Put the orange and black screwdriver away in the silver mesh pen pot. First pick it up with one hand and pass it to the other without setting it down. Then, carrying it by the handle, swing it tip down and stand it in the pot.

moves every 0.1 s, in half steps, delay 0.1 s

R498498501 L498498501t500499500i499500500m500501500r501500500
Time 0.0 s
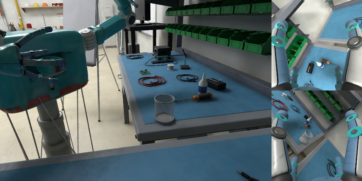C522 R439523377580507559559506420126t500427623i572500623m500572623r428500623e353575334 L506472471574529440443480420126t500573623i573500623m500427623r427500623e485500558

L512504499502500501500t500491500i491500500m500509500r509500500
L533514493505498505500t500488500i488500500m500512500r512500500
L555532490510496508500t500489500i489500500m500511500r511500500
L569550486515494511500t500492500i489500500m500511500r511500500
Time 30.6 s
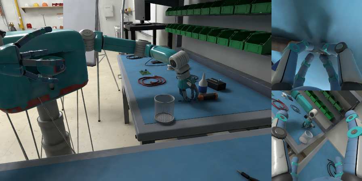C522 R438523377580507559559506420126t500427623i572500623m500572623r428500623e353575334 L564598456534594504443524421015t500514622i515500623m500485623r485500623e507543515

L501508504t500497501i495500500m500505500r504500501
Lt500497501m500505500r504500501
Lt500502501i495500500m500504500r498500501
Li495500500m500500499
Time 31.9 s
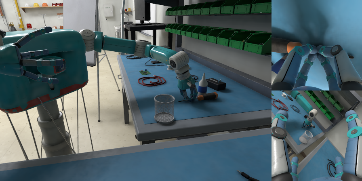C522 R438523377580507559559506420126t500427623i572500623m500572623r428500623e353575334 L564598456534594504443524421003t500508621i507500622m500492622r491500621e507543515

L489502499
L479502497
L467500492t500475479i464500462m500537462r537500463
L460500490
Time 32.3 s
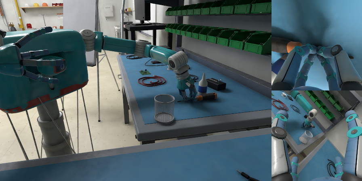C522 R439523377580507559559506420126t500427623i572500623m500572623r428500623e353575334 L561598456534594504443524421001t500506620i507500622m500492622r491500622e507543516

L461498492
L466498495
L474498494t500476481
L483498496t500484489i473500478m500528478r528500479
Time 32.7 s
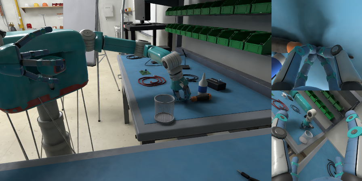C522 R439523377580507559559506420126t500427623i572500623m500572623r428500623e353575334 L553598454533594504443523421000t500506620i507500622m500492622r491500622e506543518

Lt500495497i491500495m500509495r509500495
Lt500501500i501500500m500499500r499500500
Lt500502500i502500500m500498500r498500500
L498500501t500502499i503500499m500497499r498500499
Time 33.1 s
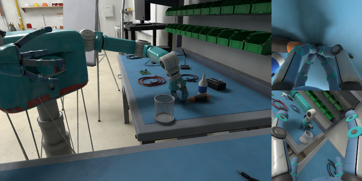C522 R438523377580507559559506420126t500427623i572500623m500572623r428500623e353575334 L552598453534594504443524421004t500509621i509500622m500491623r488500623e506543518

Lt500504500i505500500m500495500r497500499
Lt500510502i511500501m500489501r492500500
Lt500513503i511500501m500488501r491500501
Lt500511502i508500501m500493501r490500501
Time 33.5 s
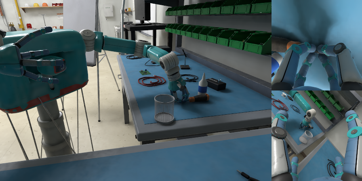C522 R438523377580507559559506420126t500427623i572500623m500572623r428500623e353575334 L552598453534594504443524421017t500514621i515500622m500484622r485500621e506543518

Lt500510503i503500501r491500502
Lt500514502i506500500m500495500r487500501
L500494500t500524501i514500500m500487500r478500500
L501486502t500534500i520500500m500480500r469500499
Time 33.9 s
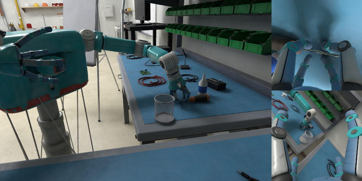C522 R438523377580507559559506420126t500427623i572500623m500572623r428500623e353575334 L552597453534594504443524421032t500523622i523500623m500477623r476500622e507543518

L506472500t500532498r471500498
L513458501t500523498r491500500
L519454503t500498501i505500500r504500501
L528458505t500487502r509500502
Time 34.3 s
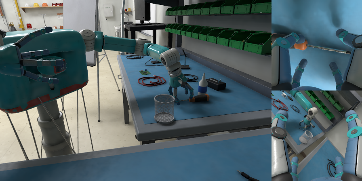C522 R439523377580507559559506420126t500427623i572500623m500572623r428500623e353575334 L554591454534594504443524421085t500558621i540500623m500460623r450500622e507539517

L534466505t500485502
L536472505
L536480505
L534488505t500498500
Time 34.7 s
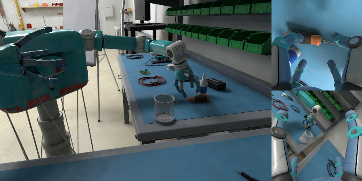C522 R439523377580507559559506420126t500427623i572500623m500572623r428500623e353575334 L562585455534594504443524421071t500543623i541500623m500459623r458500623e508536514

L524498504
L511504503
L505500503
L501498502
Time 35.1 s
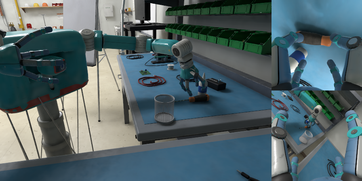C522 R439523377580507559559506420126t500427623i572500623m500572623r428500623e353575334 L566585455534594504443524421070t500542623i541500623m500459623r458500623e508536513

hold
hold
hold
L501502502
L502506501499502498500
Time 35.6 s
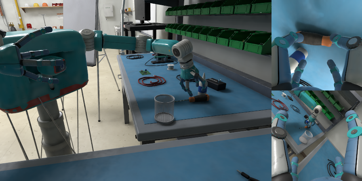C522 R439523377580507559559506420126t500427623i572500623m500572623r428500623e353575334 L567585455534594504443524421070t500542623i541500623m500459623r458500623e508536513

L504508501
L502508501500504500500
L502508501
L502508499502502499500
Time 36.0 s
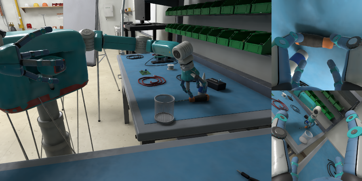C522 R439523377580507559559506420126t500427623i572500623m500572623r428500623e353575334 L568588455534594503441524423070t500542623i541500623m500459623r458500623e508537512

L500508500502502499500
L500508500
L501510502
L501508502
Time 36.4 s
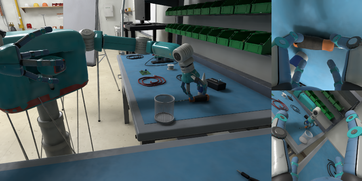C522 R439523377580507559559506420126t500427623i572500623m500572623r428500623e353575334 L568590455534594504441525423070t500542623i541500623m500459623r458500623e508539512

L501508502
L501508502
L501508502
L500508500
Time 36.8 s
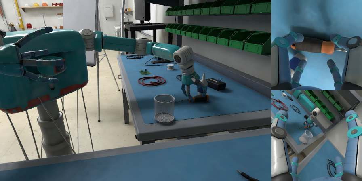C522 R439523377580507559559506420126t500427623i572500623m500572623r428500623e353575334 L569593455534594504441525423070t500542623i541500623m500459623r458500623e508540511

L500508500
L500508500
L499508502
L499508502
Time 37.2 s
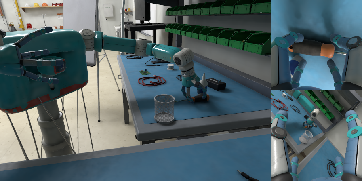C522 R439523377580507559559506420126t500427623i572500623m500572623r428500623e353575334 L569595455534594504441525423070t500542623i541500623m500459623r458500623e507541511

L501508502
L500508500
L498496501
hold
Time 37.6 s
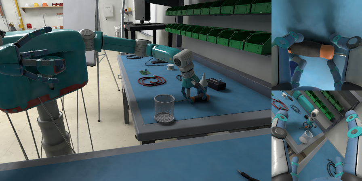C522 R438523377580507559559506420126t500427623i572500623m500572623r428500623e353576334 L569596455534594504441524423069t500541623i541500623m500459623r458500623e507541511

hold
hold
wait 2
Lt500494500i493500500m500507500r507500500
L498494501t500488500i488500500m500512500r512500500
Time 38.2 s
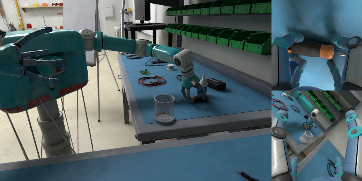C522 R439523377580507559559506420126t500427623i572500623m500572623r428500623e353575334 L569596455534594504441525423069t500541623i541500623m500459623r458500623e507541511

Lt500488500i488500500m500512500r512500500
Lt500488500i488500500m500512500r513500500
L501498502t500488500i488500500m500512500r513500500
L501500502t500488500i488500500m500512500r513500500
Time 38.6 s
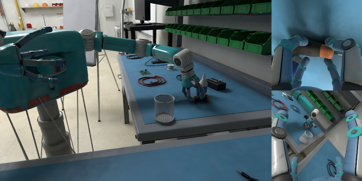C522 R439523377580507559559506420126t500427623i572500623m500572623r428500623e353575334 L569596455534594504441525423042t500527623i528500623m500472623r472500624e507541511

L498502501t500499499i492500499m500502499r508500499
Lt500488494i480500490m500521490r519500490
L501506502t500476485i464500476m500536476r534500476
L501508502t500468478i455500462m500545464r542500465
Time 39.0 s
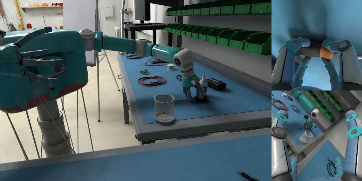C522 R438523377580507559559506420126t500427623i572500623m500572623r428500623e353575334 L569595455535594504441525423037t500524623i526500624m500473624r477500623e507541511

Lt500470480r539500469
L498510501
Li456500464m501544465r538500471
Lm501544465
hold
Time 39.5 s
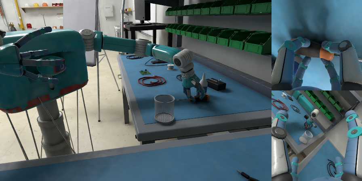C522 R438523377580507559559506420126t500427623i572500623m500572623r428500623e353576334 L569596455536593504441525423035t500522622i526500624m500473624r479500622e507541511

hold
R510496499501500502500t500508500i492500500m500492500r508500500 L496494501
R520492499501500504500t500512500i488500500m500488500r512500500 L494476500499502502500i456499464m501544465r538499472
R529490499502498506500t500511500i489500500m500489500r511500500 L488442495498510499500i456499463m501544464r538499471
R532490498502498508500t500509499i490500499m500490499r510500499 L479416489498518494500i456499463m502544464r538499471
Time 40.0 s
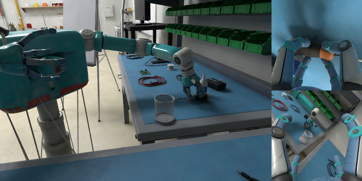C522 R443523376579509560560508420110t500438624i562500624m500562624r438500624e357573333 L568590454536593502439525425012t500520621i504500612m500495612r478500623e508538513

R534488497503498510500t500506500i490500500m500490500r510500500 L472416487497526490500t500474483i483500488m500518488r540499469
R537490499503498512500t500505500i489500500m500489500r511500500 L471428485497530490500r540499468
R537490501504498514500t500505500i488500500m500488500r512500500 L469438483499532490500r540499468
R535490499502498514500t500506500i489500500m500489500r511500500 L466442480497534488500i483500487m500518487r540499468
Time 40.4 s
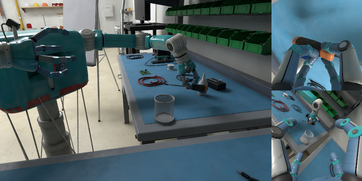C522 R451521376577514562560516422091t500445623i550500623m500550623r450500623e365567331 L562574451542590492426530440012t500520621i504500613m500495613r477500623e508532519

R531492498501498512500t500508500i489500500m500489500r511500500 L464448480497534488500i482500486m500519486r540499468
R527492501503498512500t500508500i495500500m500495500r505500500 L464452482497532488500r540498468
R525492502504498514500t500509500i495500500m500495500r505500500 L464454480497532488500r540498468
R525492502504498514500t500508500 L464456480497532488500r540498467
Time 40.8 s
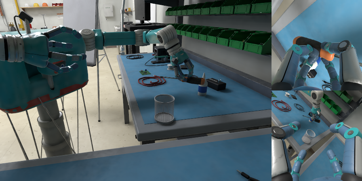C522 R458520376574521564560523423073t500455623i541500623m500541623r459500623e372562330 L554564446547586479416536459012t500520621i504500613m500495613r477500623e507528525

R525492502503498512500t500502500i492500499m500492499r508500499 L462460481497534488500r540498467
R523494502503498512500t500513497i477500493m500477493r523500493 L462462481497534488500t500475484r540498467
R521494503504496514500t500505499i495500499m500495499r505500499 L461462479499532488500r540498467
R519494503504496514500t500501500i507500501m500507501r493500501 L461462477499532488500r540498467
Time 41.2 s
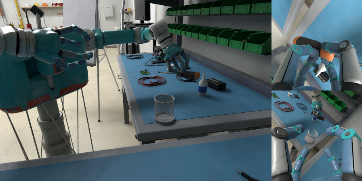C522 R463519376570526566559531426047t500466622i526500620m500526620r474500620e378557330 L546555441548581465412544481012t500520621i504500613m500495613r477500623e506525529

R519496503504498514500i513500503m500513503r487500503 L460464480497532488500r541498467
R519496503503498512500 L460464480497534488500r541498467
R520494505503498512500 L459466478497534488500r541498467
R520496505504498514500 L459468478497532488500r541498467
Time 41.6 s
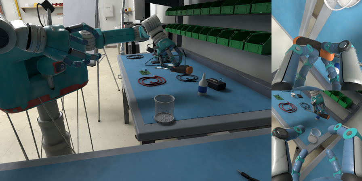C522 R468519376566531569557539428063t500462623i538500623m500538623r462500623e383552331 L537548436545575452414552502012t500520621i504500613m500495613r477500623e505523531

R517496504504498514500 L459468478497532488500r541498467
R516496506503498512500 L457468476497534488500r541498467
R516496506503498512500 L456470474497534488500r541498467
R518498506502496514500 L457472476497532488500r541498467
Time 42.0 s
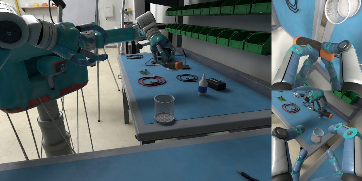C522 R472519377561535571554547430064t500462623i538500623m500538623r462500623e387548332 L528542430538570440422559521012t500520621i504500613m500495613r477500623e505521532

R518498506502496514500 L454474475499534488500r541498466
R517498508503498512500 L454474475499534488500t500475485r541498466
R517498508503498512500 L454476473497532488500r541498466
R517500508504498514500 L452476473497532488500r541497466
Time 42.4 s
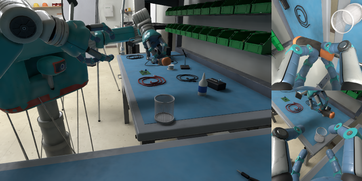C522 R476519379556539573551553433064t500462623i538500623m500538623r462500623e392544334 L518537424527566430436567538012t500520621i504500613m500495613r477500623e505521530

R517500510504498514500 L451478471497534488500r541497466
R515500511504498514500 L449480470497534488500r541497466
R516502512503498512500 L446482468497532488500r541497466
R519504516503498512500 L444484469497532488500r541497466
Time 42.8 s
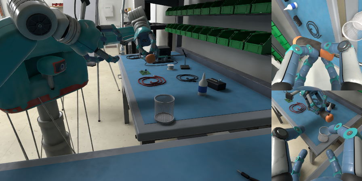C522 R480520381550542576547560435064t500462623i538500623m500538623r462500623e397541337 L507533417515563424454573551012t500520621i504500613m500495613r477500623e507521526

R519504518503498510500 L444488469499530488500r541497466
R515506519502498506500 L447492470499526490500r541497466
R510506516 L459496476498520494500r541497466
R507504513 L469496483499514496500r541497466
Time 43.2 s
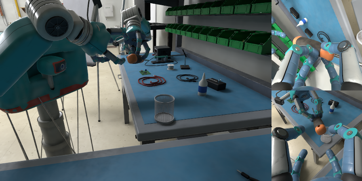C522 R484522384547544577544564437064t500462623i538500623m500538623r462500623e401539339 L496532411504561421470576558012t500520621i504500613m500495613r477500623e508522519

R503500510 L483496492499508496500r541497466
L494496500499502498500r541497465
Lr541497465
Lr541497465
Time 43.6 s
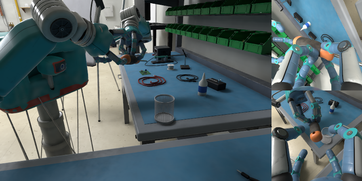C522 R484522386547544577544564437064t500462623i538500623m500538623r462500623e401540340 L494532410502561421473577558012t500520621i504500613m500495613r477500623e508522518

Lr541497465
Lr541497465
R496496501 Lr541497465
R496494501 Lr541497465
Lr541497465
Lr541497465
Lr541497465
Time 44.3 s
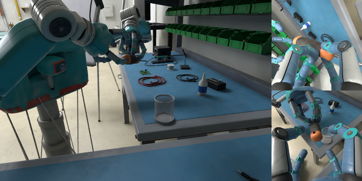C522 R484522385547544577544564437064t500462623i538500623m500538623r462500623e401539340 L494532410502561421473577558012t500520621i504500613m500495613r477500623e508522518

Lr541497465
R500502506504500499500 Lr541497465
R506512515509500496500 Lt500476486r541497465
R510520524514498492500t500508500i492500500m500492500r508500500 Lr541496465
R513522528520498489500t500512500i488500500m500488500r512500500 Lr541496464
